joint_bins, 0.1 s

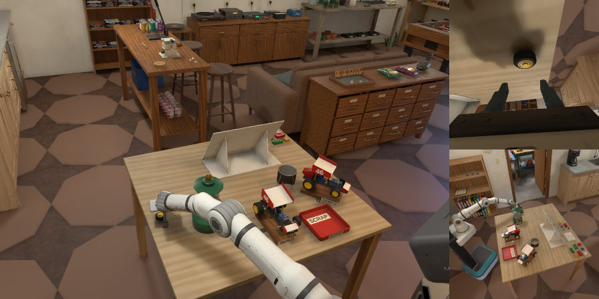R joints 28 73 49 -45 24 -118, 795 -472 68, 42 -56 -72, 81 59 1, 58. Torso joints 533. Base. Camera 198 583 1148, 24 -81 -54, -95 -32 5

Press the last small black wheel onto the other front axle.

128 129 128 128 127 128 134 128 128 128 128
